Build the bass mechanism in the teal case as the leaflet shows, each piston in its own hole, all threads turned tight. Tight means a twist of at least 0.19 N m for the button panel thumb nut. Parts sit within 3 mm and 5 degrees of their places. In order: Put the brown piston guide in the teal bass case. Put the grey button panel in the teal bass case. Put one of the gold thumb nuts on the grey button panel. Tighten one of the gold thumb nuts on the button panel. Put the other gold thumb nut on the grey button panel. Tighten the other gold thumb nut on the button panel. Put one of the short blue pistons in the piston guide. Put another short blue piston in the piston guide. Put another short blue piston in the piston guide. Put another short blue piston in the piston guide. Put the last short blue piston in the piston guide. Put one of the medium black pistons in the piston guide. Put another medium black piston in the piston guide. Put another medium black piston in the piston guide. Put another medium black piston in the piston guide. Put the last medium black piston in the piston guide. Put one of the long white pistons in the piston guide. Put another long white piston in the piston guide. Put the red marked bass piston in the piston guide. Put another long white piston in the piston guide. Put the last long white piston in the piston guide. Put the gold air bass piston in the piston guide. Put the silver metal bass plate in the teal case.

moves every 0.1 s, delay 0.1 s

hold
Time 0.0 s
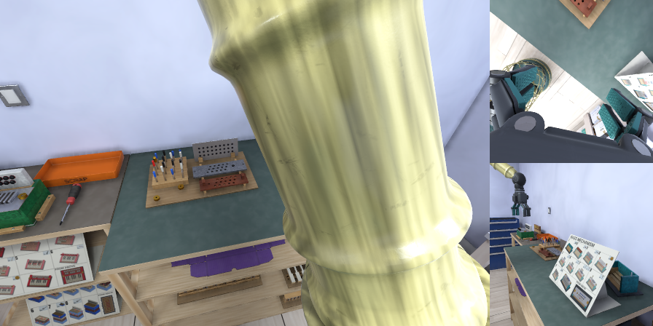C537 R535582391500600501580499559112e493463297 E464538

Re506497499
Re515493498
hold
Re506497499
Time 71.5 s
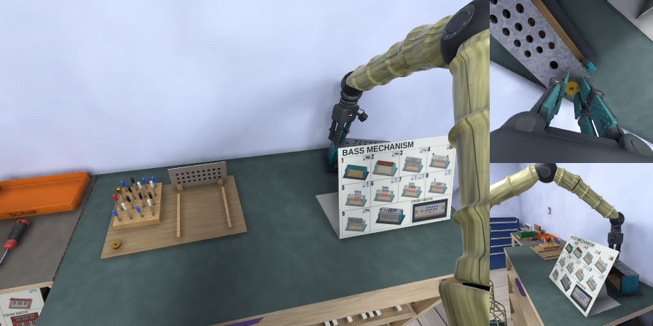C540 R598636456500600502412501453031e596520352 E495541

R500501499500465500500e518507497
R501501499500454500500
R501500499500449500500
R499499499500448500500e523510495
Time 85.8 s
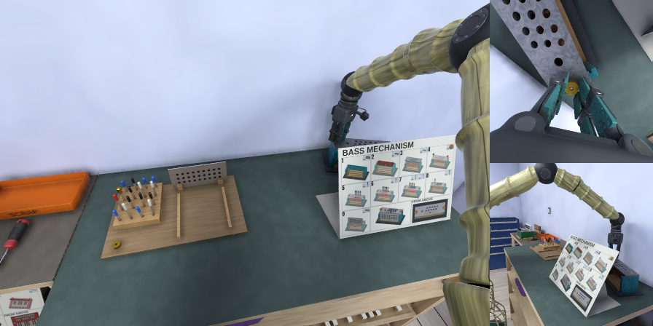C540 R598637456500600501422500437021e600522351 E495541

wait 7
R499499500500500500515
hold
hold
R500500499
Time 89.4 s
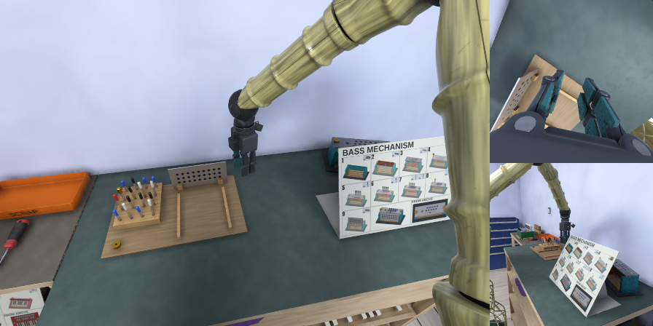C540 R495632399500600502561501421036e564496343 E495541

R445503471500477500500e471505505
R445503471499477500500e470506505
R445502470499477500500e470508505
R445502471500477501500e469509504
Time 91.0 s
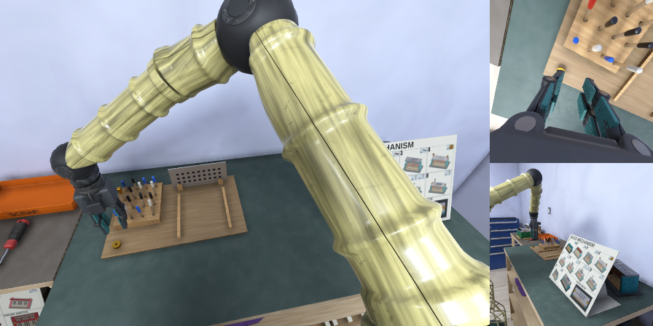C540 R406642349501600501591498541036e505519344 E495541

R493528496e492525508
R499518499501499501500e502522511
R501509500e504514508
R501502500500500500500
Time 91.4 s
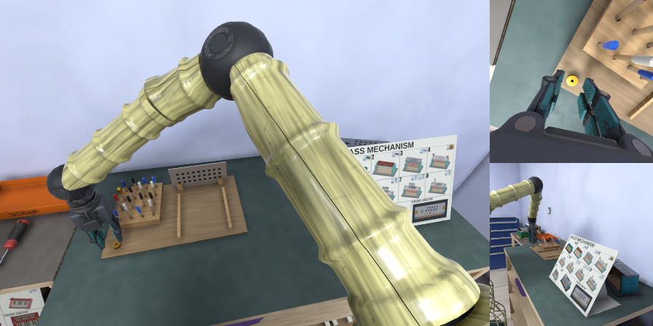C540 R401654346500600502588499547036e500530347 E495541

R500499500
hold
hold
hold
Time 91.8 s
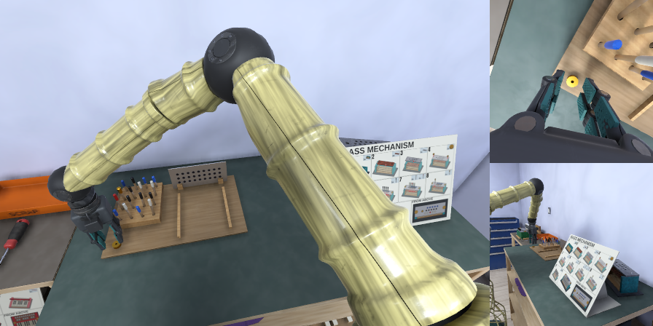C540 R401654346500600502588499547036e501532348 E495541

R501500500
R502500500
hold
hold
hold
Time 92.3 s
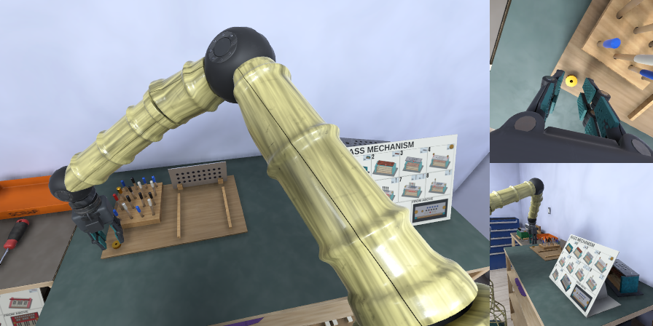C540 R401654346500600502588499547036e501531348 E495541

R500504500
R500509501
R499514500
R499516500e498517506
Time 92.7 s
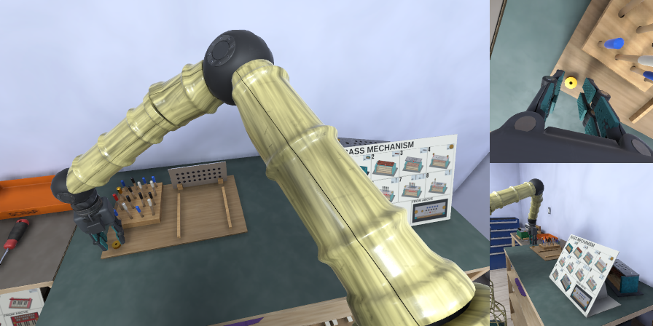C540 R401658346501600502588499547036e500533348 E495541

R500514499e503520509
R501510500e503515507
R501505500e501509504
Re500502501
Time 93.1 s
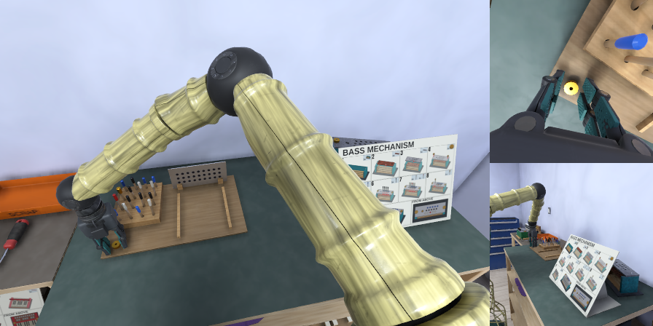C540 R401663346500600502588499547036e501540351 E495541

hold
R500500501501500500475
R500500500
hold
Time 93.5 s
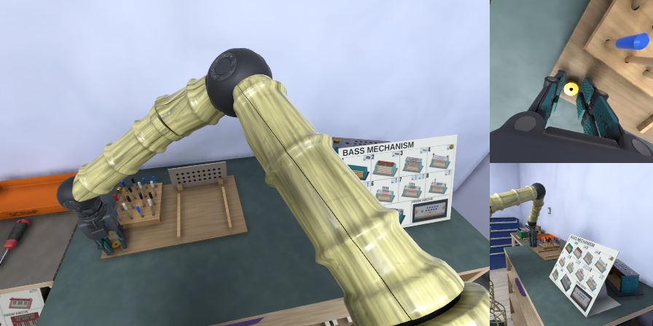C540 R401663346500600502588499547020e500539351 E495541

hold
hold
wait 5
R500492500e504498501
R502483501e509493502
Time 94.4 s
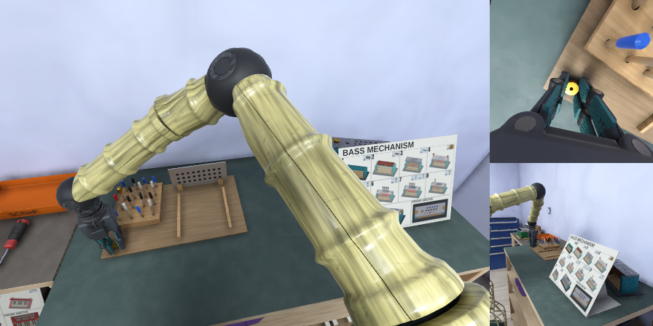C540 R401663346500600502588498547020e500539351 E495541

R510475504
R519472507499498500500
R530476512499496500500
R541483517499496499500e540485510
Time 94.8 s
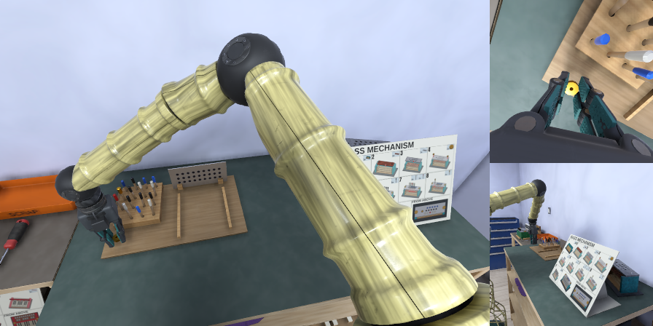C540 R407652349500600502587499549020e511531353 E495541

R547489519499495499500e545489512
R549494519500495499500e546491511
R550495520500495499500e547492509
R550495520499495499500e548493507
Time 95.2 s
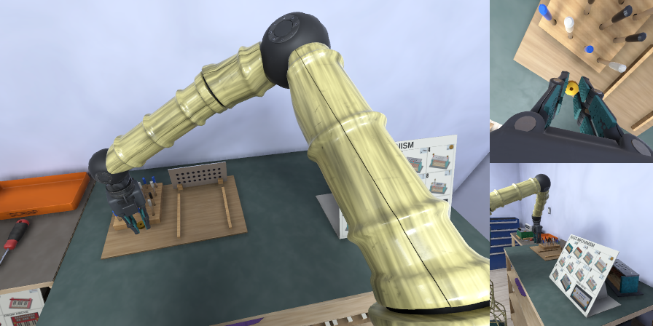C540 R427648357500600502583498555020e531527357 E495541

R551494520499494500500e548493505
R550495519500494500500e548494503
R550495520500495499500e548496502
R549495519500495499500e547497500
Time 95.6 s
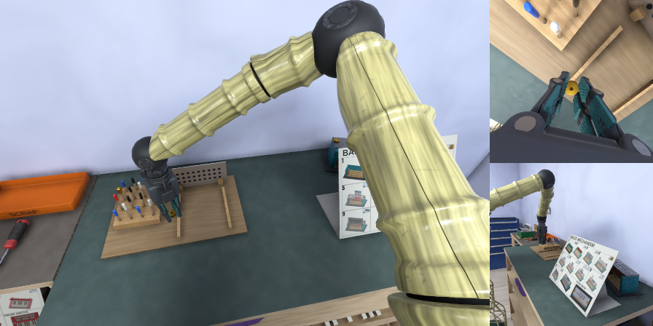C540 R447645365500600502579499562020e548524359 E495541

R549495520500494499500e547497498
R551495520500494499500e548498496
R550494520499495500500e548497494
R549494519499495500500e547500493
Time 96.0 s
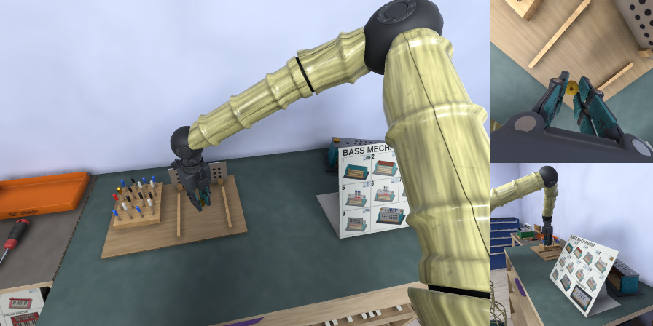C540 R471642375500600502572498569020e574523358 E495541

R550495519500495499500e546502492
R550495519500495499500e545502490
R550494519500494500500e544502488
R550495519500494500500e543503487
